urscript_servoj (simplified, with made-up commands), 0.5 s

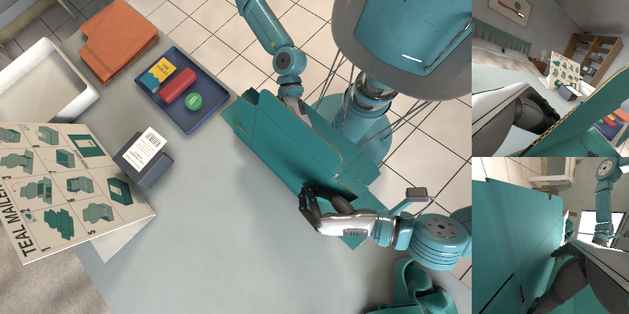R joints 40 42 -80 115 -8 -33 -4, 432 -52 813, 76 4 -65, -1 100 5, 96, tips 15 -14 122, 21 108 124, 4 107 125. L joints 32 35 -31 95 92 -44 21, 507 80 940, -20 -89 -41, -98 22 0, 0, tips 12 -45 122, 22 -46 124, 3 -51 126. Torso joints 310. Base. Camera 621 91 1463, -10 -32 -94, -71 69 -15
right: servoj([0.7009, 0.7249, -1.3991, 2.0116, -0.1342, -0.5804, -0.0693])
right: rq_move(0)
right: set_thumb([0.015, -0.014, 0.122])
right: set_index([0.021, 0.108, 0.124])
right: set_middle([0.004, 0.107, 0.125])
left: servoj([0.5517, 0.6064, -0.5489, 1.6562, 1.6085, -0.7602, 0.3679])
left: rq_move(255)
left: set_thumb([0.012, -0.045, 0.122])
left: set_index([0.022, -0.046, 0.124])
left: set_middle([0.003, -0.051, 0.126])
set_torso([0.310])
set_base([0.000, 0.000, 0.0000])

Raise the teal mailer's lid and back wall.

right: servoj([0.6969, 0.7162, -1.4148, 1.9736, -0.1201, -0.5494, -0.0669])
right: rq_move(12)
right: set_thumb([0.034, 0.005, 0.126])
right: set_index([0.032, 0.103, 0.125])
right: set_middle([0.004, 0.106, 0.125])
left: servoj([0.6778, 0.4289, -0.4835, 1.1629, 1.7736, -0.8721, -0.0083])
left: set_thumb([0.013, -0.043, 0.122])
left: set_index([0.023, -0.050, 0.125])
left: set_middle([0.004, -0.050, 0.125])
set_torso([0.309])
set_base([0.000, 0.000, 0.0002])
